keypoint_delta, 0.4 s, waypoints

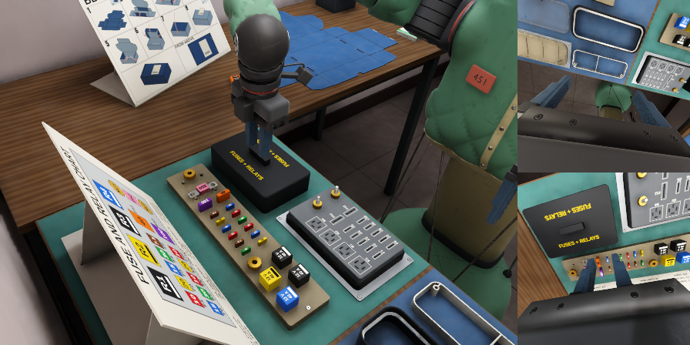R 16 526 651, 0 100 0, 60 0 -80, 29. L 355 407 329, 0 100 0, -62 0 79, 110. Camera 686, 2 68 74, 100 -3 0

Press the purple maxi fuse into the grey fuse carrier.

R401590464506500488490500509 L500500500501499501501499501
